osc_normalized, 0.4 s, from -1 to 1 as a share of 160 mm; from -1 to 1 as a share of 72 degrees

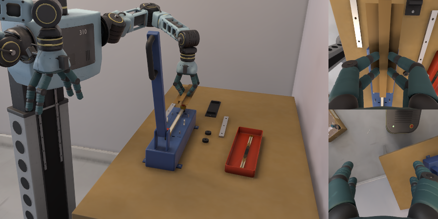R 329 -261 305, 0 0 -100, 0 100 0, 112, tips 19 -66 131, 19 66 131, -19 66 131, -19 -66 131. L 331 398 146, 0 1 -100, 94 33 0, 12, tips 19 15 130, 19 -13 130, -19 -14 130, -19 14 130. Base. Camera 1034 -813 640, -51 77 -38, 82 57 3

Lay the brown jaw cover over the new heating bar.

[0.000, 0.000, 0.000, 0.000, 0.000, 0.000, -1.00, 0.000, 0.000, 0.000, 0.000, 0.000, 0.000, 0.000, 0.000, 0.000, 0.000, 0.000, 0.000, 0.191, -0.570, -0.016, 0.000, 0.000, 0.000, 1.00, 0.000, 0.000, 0.000, 0.000, 0.000, 0.000, 0.000, 0.000, 0.000, 0.000, 0.000, 0.000, 0.000, 0.000, 0.000]
